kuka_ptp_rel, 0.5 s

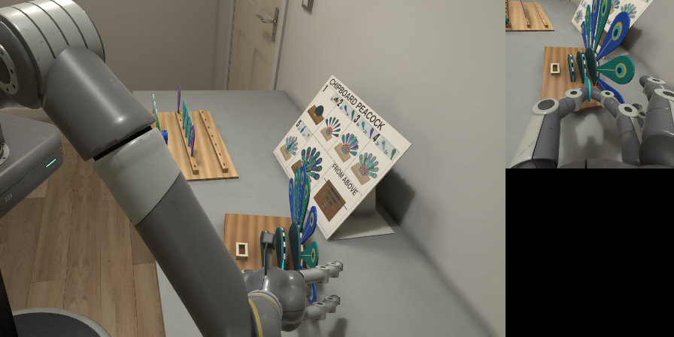R joints 27 56 7 84 29 89 -84, 665 9 118, 9 88 -48, 99 -2 15, 0, tips 0 -13 175, 30 95 176, 0 8 177, -30 95 176. Torso joints 752. Base. Camera 672 -567 694, -12 84 -53, 97 21 11

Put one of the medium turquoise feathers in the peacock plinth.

PTP_REL {A1 0.79, A2 -1.21, A3 0.81, A4 4.32, A5 6.55, A6 -5.37, A7 -1.80}
